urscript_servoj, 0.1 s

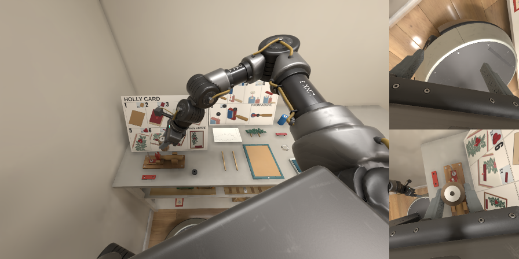R joints 101 27 -108 122 -41 -13 -69, 476 -26 993, 21 54 -82, 93 -36 0, 38. L joints 18 -9 138 45 13 -39 -122, 114 250 378, 12 -23 -97, 36 -90 26, 110. Torso joints 752. Head -22 49. Camera 123 -30 1445, 61 -25 -75, -37 -93 0
servoj([1.7591, 0.4650, -1.8889, 2.1307, -0.7188, -0.2330, -1.1970]) # right
rq_move(168) # right
servoj([0.3063, -0.1555, 2.4140, 0.7769, 0.2334, -0.6801, -2.1305]) # left
rq_move(0) # left
set_torso([0.752])
set_head([-0.3811, 0.8486])

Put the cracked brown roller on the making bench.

servoj([1.7578, 0.6123, -1.9229, 2.2300, -0.7035, -0.2381, -1.2702]) # right
rq_move(182) # right
servoj([0.3060, -0.1552, 2.4142, 0.7759, 0.2331, -0.6795, -2.1304]) # left
